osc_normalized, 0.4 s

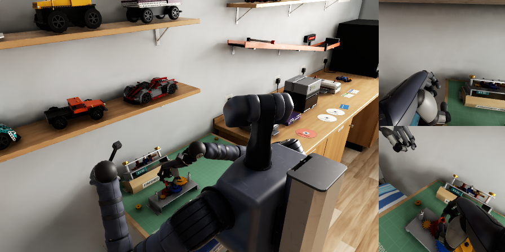R 485 20 83, -7 37 -93, 96 27 4, 4, tips 18 33 106, 18 59 108, 7 45 62, -10 42 56, -22 42 51. L 560 227 192, 26 -55 -79, -91 -42 0, 22, tips 16 -21 106, 17 -72 108, 6 -43 74, -10 -41 66, -21 -39 59. Base. Camera -296 554 848, 67 -59 -45, -67 -75 -3

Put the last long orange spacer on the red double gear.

[0.001, 0.002, -0.055, 0.000, 0.000, 0.000, 0.99, 0.000, 0.000, 0.000, 0.000, 0.000, 0.000, 0.000, 0.000, 0.000, 0.000, 0.000, 0.000, 0.000, 0.000, 0.000, 0.000, 0.000, 0.000, 0.000, 0.000, 0.000, 0.54, 0.000, 0.000, 0.000, 0.000, 0.000, 0.000, 0.000, 0.000, 0.000, 0.000, 0.000, 0.000, 0.000, 0.000, 0.000, 0.000, 0.000, 0.000]
